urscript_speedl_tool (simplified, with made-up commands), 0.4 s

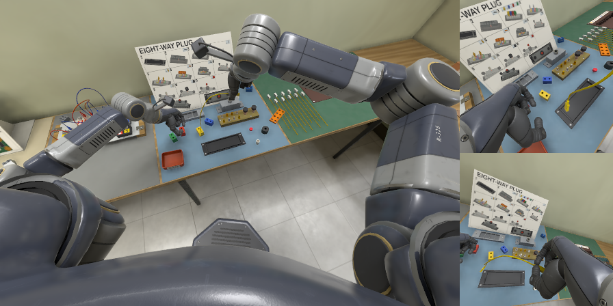R 5 350 409, -17 99 1, 9 0 100, 0, tips 18 38 106, 19 53 108, 7 45 63, -10 43 56, -22 42 51. L -194 539 417, 38 91 -18, -2 -19 -98, 13, tips 18 -27 107, 18 -67 108, 6 -43 74, -10 -40 66, -22 -39 60. Base. Camera 665, 0 87 49, 100 0 0

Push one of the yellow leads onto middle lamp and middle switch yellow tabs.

right: speedl(in_tool([0.000, 0.000, 0.000, 0.00, 0.00, 0.00]), a=5)
right: rq_move(255)
right: set_thumb([0.000, 0.000, 0.000])
right: set_index([0.001, -0.002, -0.003])
right: set_middle([0.000, 0.000, 0.000])
right: set_ring([0.000, 0.000, 0.000])
right: set_little([0.000, 0.000, 0.000])
left: speedl(in_tool([0.085, 0.020, 0.052, -0.26, -0.26, -0.33]), a=5)
left: rq_move(221)
left: set_thumb([0.000, 0.000, 0.000])
left: set_index([0.000, 0.000, 0.000])
left: set_middle([0.000, 0.000, 0.000])
left: set_ring([0.000, 0.000, 0.000])
left: set_little([0.000, 0.000, 0.000])
set_base([0.000, 0.000, 0.000])
